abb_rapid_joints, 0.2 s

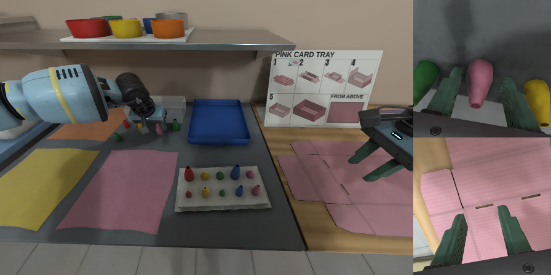R joints 146 75 -99 121 -77 99 -45, 412 -367 112, 1 1 -100, 100 1 1, 38. L joints 133 37 -108 90 -97 67 56, 642 214 28, 35 0 -94, -2 100 -1, 46. Torso joints 349. Base. Head 2 44. Camera 216 2 393, 72 2 -70, 3 -100 0
T_ROB_R: MoveAbsJ [145.8,75.1,-99.2,120.8,-77.1,98.7,-44.5], vmax, fine, tool0;
T_ROB_R: g_MoveTo 37.8;
T_ROB_L: MoveAbsJ [133.5,36.9,-107.7,89.6,-96.6,67.4,56.4], vmax, fine, tool0;
T_ROB_L: g_MoveTo 46.4;
Set_torso [348.7];
Set_base [0.0,0.0,0.0];
Set_head [1.6,44.1];

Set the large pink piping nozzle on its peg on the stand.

T_ROB_L: MoveAbsJ [132.9,36.7,-107.8,89.0,-97.0,66.9,56.3], vmax, fine, tool0;
